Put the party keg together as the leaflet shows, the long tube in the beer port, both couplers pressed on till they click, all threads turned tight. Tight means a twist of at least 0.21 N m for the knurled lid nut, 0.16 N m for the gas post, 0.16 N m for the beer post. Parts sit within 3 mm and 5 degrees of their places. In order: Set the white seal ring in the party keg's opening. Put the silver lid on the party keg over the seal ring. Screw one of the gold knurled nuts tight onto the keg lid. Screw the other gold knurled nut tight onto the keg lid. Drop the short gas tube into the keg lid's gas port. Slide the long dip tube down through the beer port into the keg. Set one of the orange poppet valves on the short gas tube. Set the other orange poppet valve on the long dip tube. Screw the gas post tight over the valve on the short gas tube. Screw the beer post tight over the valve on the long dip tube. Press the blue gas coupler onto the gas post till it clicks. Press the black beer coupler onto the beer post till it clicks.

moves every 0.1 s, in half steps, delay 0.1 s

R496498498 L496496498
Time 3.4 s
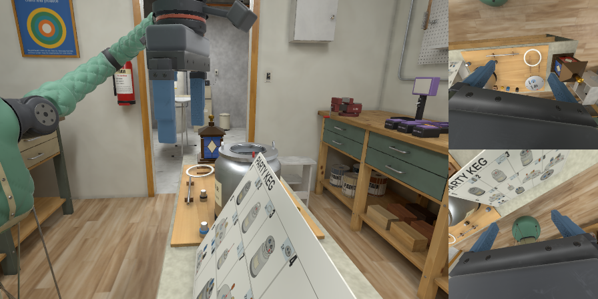C516 R486518336500600500480500402110e395480249 L446504498500600500520500598110e356479582

R496492498 L496492498
R499480499e510488508 L496480498e507476496
R499466499e510470508 L497466497e507460496
R496454498e508462506 L496452498e507450493
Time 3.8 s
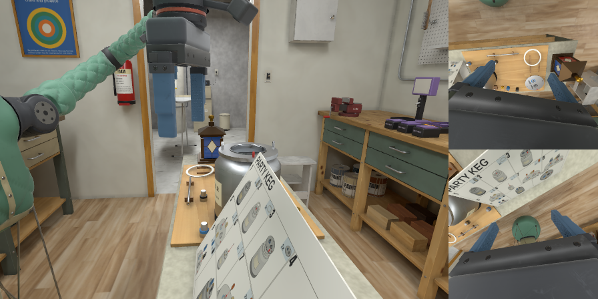C516 R486515336500600500480500402110e395479249 L446501498500600499520501598110e356477581

R496446498e510462508 L496446498e506446492
R496452498e510464508 L497452497e507450493
R499460499e510466508 L499458499e509454495
R499464499e511470506 L497462500e507458496
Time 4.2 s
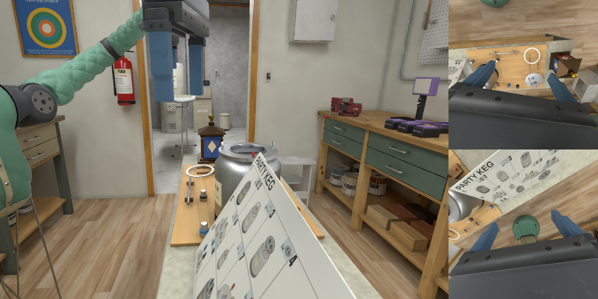C516 R486505336500600500480500402110e395469249 L446491498500600499520501598110e356467581

R499460499e510466505 L497460500e507454496
R496456498e508462506 L496456498e507450496
R496456498e508462506 L496456498e509450495
R496464498e510466505 L496464498e510456496
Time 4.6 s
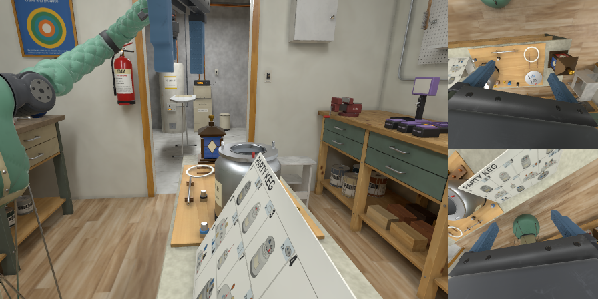C516 R486497336500600500480500402110e395461249 L446482498500600499520501598110e355459581

R497480497e510480505 L497480497e510472499
hold
hold
hold
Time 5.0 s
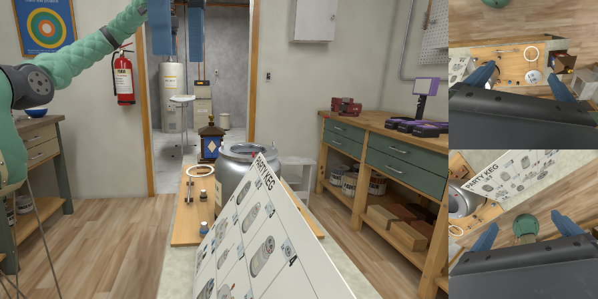C516 R486494336500600500480500402110e395456249 L446479498500600499520501598110e356454582

hold
hold
B502499501
B506497503
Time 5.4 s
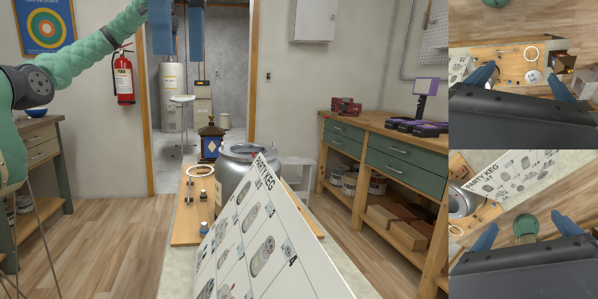C516 R486493336500600500480500402110e395456249 L446479498500600499520501598110e356454582

B511495506
B516492508
R500500497 B522490511
B527488513
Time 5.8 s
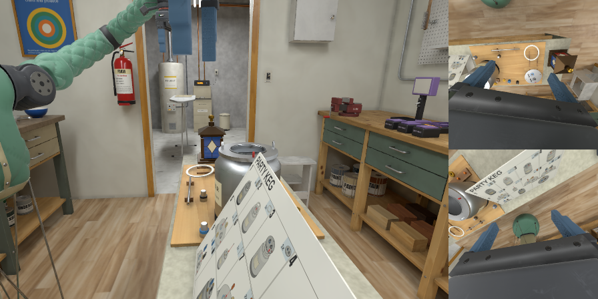C516 R493493335500600500482500402110e402456247 L449479497500600499518501598110e357453579

B530486515
B533485517
B536484518
B537483518
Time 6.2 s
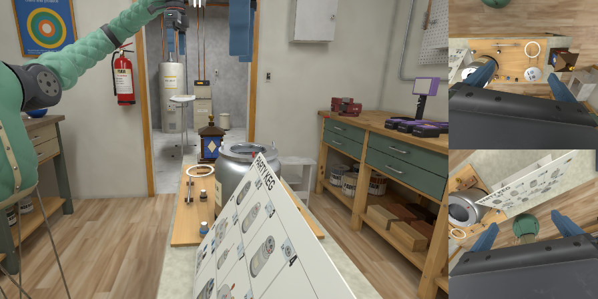C516 R508493336500600500487500401110e421456244 L457479495500600499513500599110e361454573

B538483519
B537484519
B535484518
B532485516
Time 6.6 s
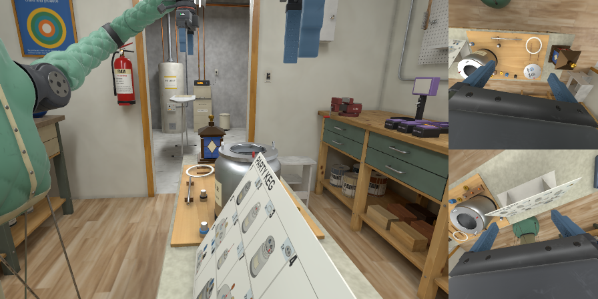C516 R527494337500600500493500400110e444456241 L467479493500600500507500600110e365454566

B529487514
B526488513
B521490511
B516493508
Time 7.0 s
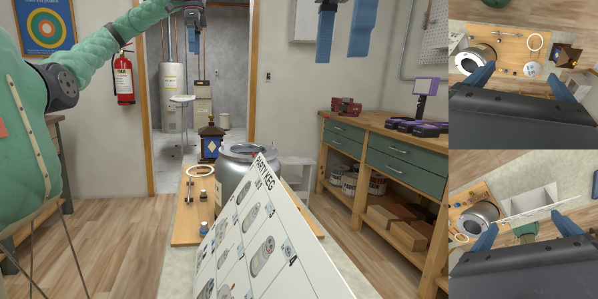C516 R540493339500600500497500400110e463455239 L473479492500600499503501600110e369454560

B510496505
hold
hold
hold
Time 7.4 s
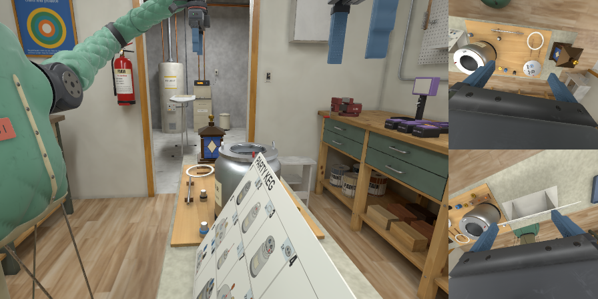C516 R544493340500600500498500400110e470455238 L475479492500600499502501600110e371455558

hold
hold
hold
hold
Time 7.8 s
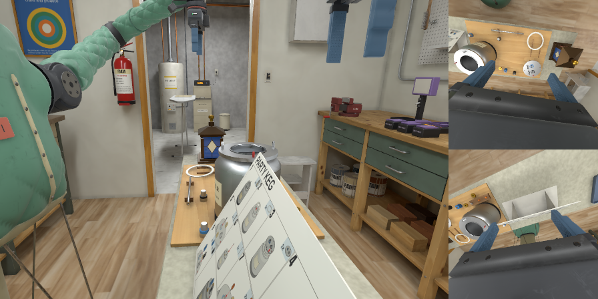C516 R544493340500600500498500400110e470456238 L475479492500600499502501600110e371454558

hold
hold
L497508500500504500500
L500522503500506500492
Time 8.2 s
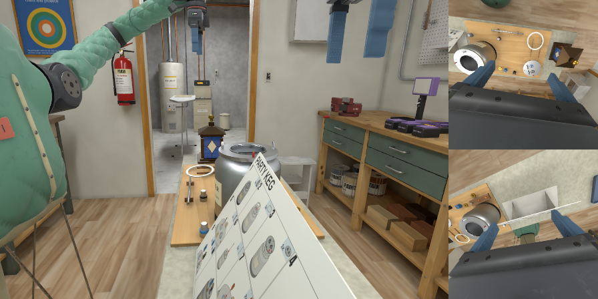C516 R544493340500600500498500400110e470455238 L475479493500600499502501600110e371454558

R500500497 L502546511503512500500
L503566519503520500487
L504586523503524500500e513558520
L504600526503528500490e502546514
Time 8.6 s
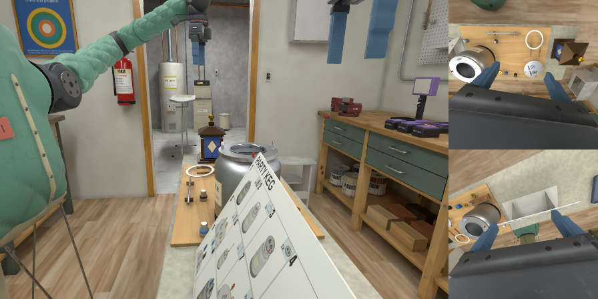C516 R544493340500600500498500400110e470456238 L476491496500600501514499599093e373463562

L504602529503530500500e493524507
L503602527504530499491e494538511
L503602527504530499500e502554514
L504606529504530499491e502542509
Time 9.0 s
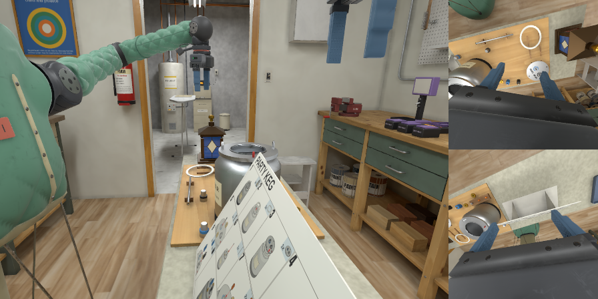C516 R544493340500600500498500400110e470456238 L478515502501600503536497593074e371474565

L506606530504530499500e497516503
L506606527504530499491e500510503
L506606527504530499500
L507604529503530497490
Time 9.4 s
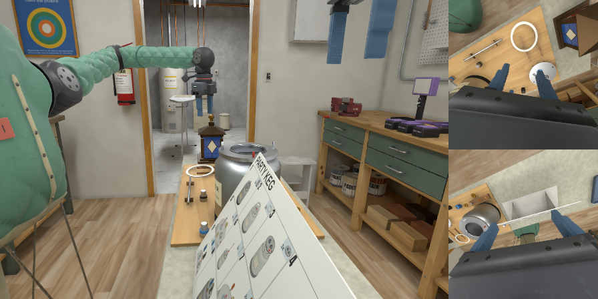C516 R544493340500600500498500400110e470456238 L480540509502600505557495582056e368477566

L509604527503530497500
L509604527503530497491
L507606529503530497500
L506606527503530497493
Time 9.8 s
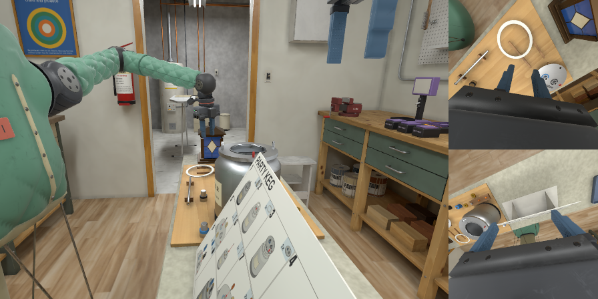C516 R544493340500600500498500400110e470456238 L483564515505600506574492567037e369479566

L507592523503528497500
L506584522503524497500
L502568514503516497500
L501552507501510499500
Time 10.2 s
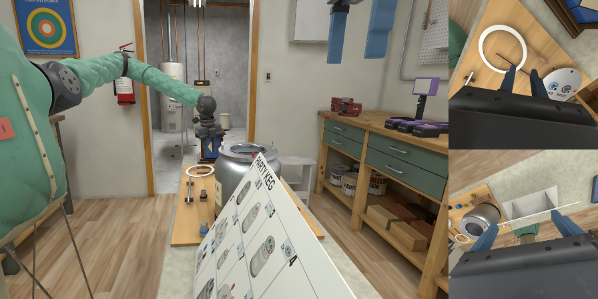C516 R544493340500600500498500400110e470456238 L484585521507600507586490551030e373484567

L500530503
L497518500500500500497
L497508497501500499497
hold
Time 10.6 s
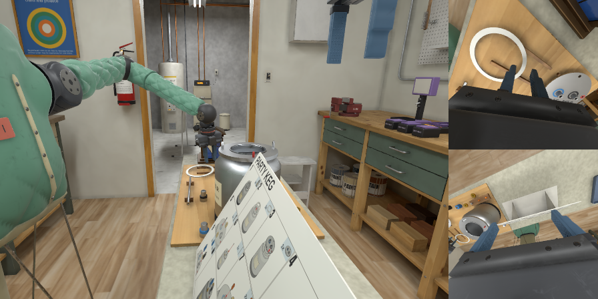C516 R544493340500600500498500400110e470456238 L485592522508599507587490548029e375488568

L499496499500500500500
hold
hold
hold
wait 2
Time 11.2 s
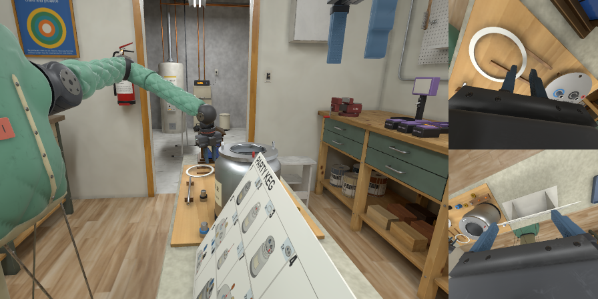C516 R544493340500600500498500400110e470456238 L485592521508599507587490548027e375488568

L496492498
hold
L497494497
hold
hold
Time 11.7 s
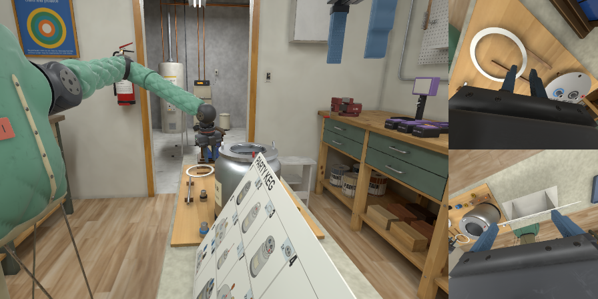C516 R544493340500600500498500400110e470456238 L485592521508599507587490548027e375488568

hold
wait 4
L500506500
L501516501
L501526501
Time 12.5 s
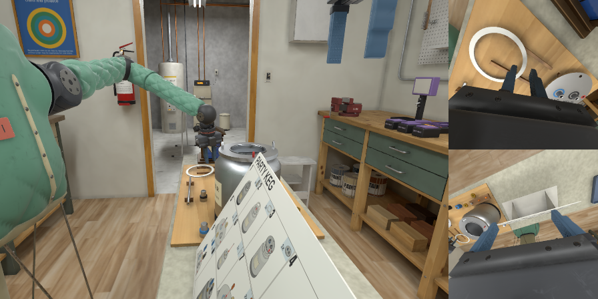C516 R544493340500600500498500400110e470456238 L485593521508599507587490548027e375488568

L503532503
L501524501
L500512500
hold
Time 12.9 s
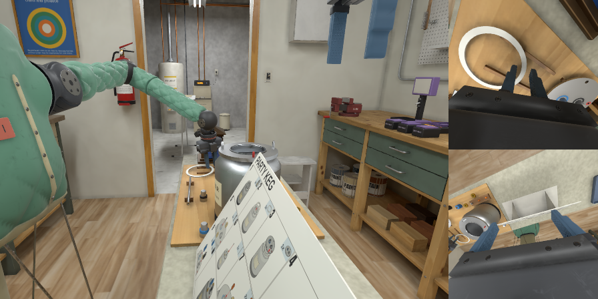C516 R544493340500600500498500400110e470456238 L486599522508599507587490548027e377493569

L496498498
hold
L499498499
hold
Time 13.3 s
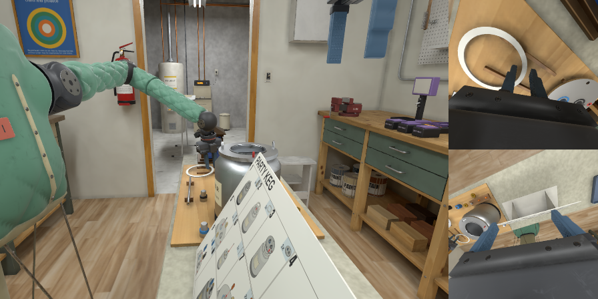C516 R544493340500600500498500400110e470456238 L485600522508599507587490548027e377493569

hold
L499496499500500500473
hold
hold
hold
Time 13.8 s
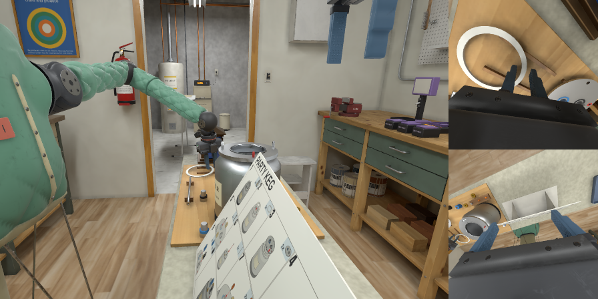C516 R544493340500600500498500400110e470456238 L486600522508599507587490548027e377494569

hold
hold
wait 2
L497484497
L499468496
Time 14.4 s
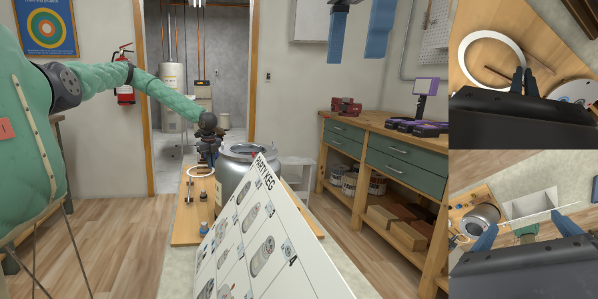C516 R544493340500600500498500400110e470456238 L486600522508599507587490548007e377494569

L507448481500498500500
L515432463499496501500
L521418446499494501500
L527410435499494501500
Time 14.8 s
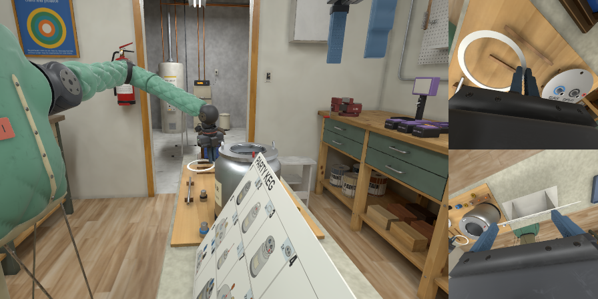C516 R544493340500600500498500400110e470456238 L488590518507600506586490549007e377493569

L531406427497494503500
L531408429497494503500
L532404428499492501500
L532404428499492501500e602638476
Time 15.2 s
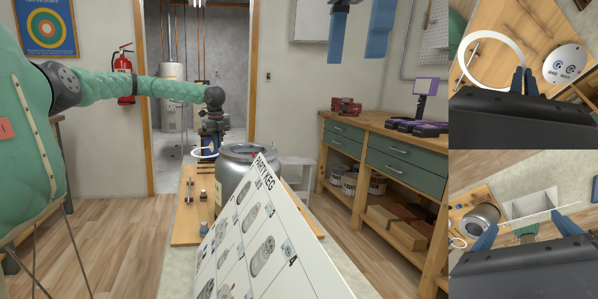C516 R544493340500600500498500400110e470456238 L494570503506600505584493554007e385511569

L532406425497492503500e622624462
L532410425498494504500e631602454
L529428431500494503500e620578454
L526444439e603542459
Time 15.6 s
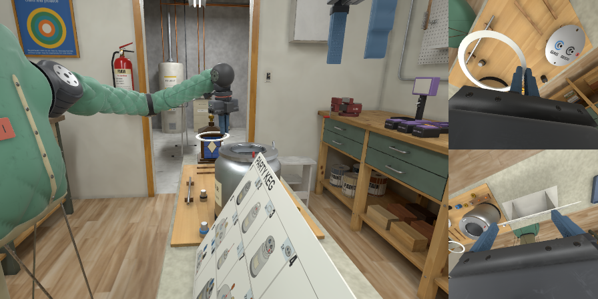C516 R544493340500600500498500400110e470456238 L501550487504600504581495558007e407535562

L521456446499496501500e581504470
L526458439499494501500e579480474
L531466429497494500500e582476469
L535470420497494500500e588478463
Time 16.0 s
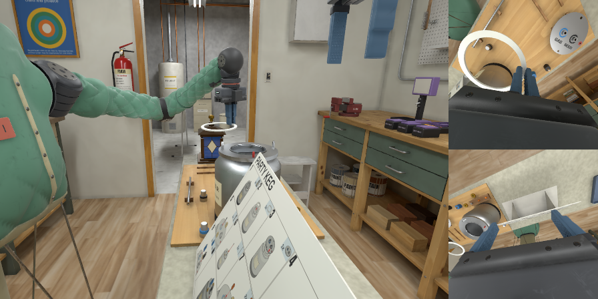C516 R544493340500600500498500400110e470455238 L507540474502600503579496562007e426536555

L540476407497494500500e597484453
L545484395497494500500e607492439
L547492393499494501500e598480441
L546496396497494503500e588458445
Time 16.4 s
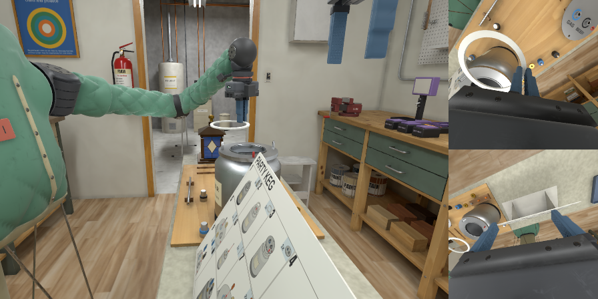C516 R544493340500600500498500400110e470456238 L516535454502600502576498565007e446531545

L540496410497494500500e570450453
L529496428496496498500e550452466
L520504447497496500500e535458476
L513512467e522470486
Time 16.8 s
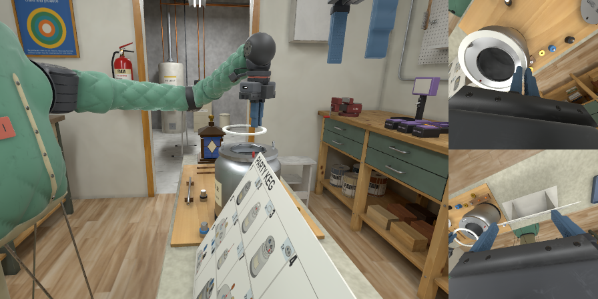C516 R544493340500600500498500400110e470455238 L525535434500600501573499568007e461520535

L507516483e509482495
L500516494499500499500e503490497
L497510500e500498500
hold
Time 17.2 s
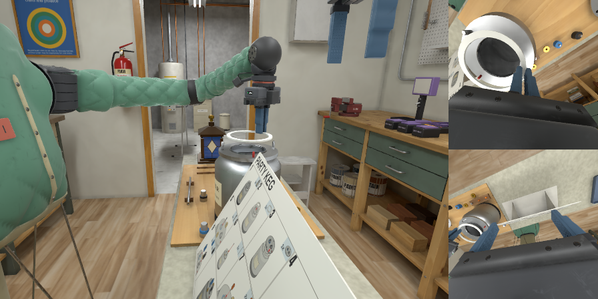C516 R544493340500600500498500400110e470455238 L527539430500600500572500569007e463514534

L497496497
hold
hold
hold
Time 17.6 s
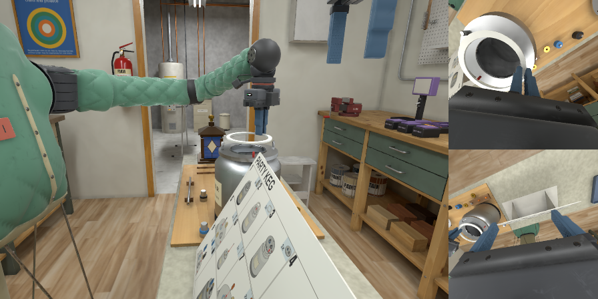C516 R544493340500600500498500400110e470455238 L527540430500600500572500569007e463514534

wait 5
L499502499
L497510500
L496518498
L496522498
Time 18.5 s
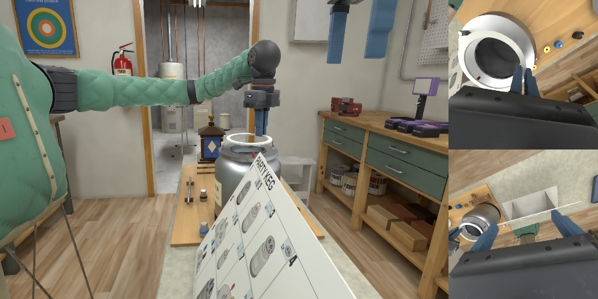C516 R544493340500600500498500400110e470455238 L527541430500600500572500569007e462515535

L496518498
L496510498
L499506499
L499506499
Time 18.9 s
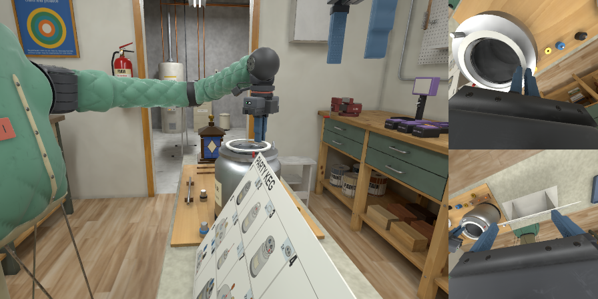C516 R544493340500600500498500400110e470455238 L527545430500600500572500569007e462517535

L497504497
L497502497
hold
hold
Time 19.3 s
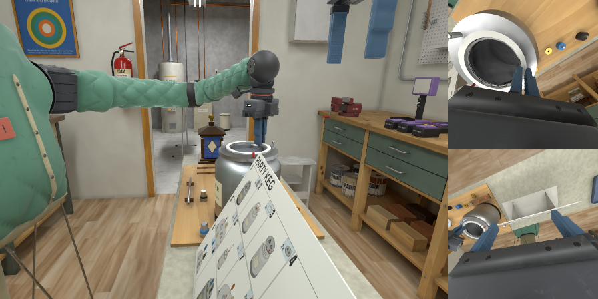C516 R544493340500600500498500400110e470455238 L527547430500600500572500569007e461517535

hold
L499496499500500500512
hold
hold
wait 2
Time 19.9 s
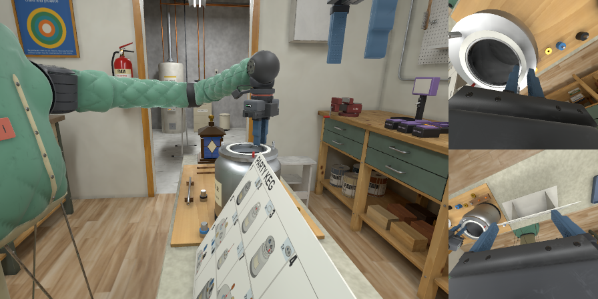C516 R544493340500600500498500400110e470455238 L527547430500600500572500569019e461517535

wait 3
L497486500
L497474503500500500504
L498474518500502500500
L499480538500504500512
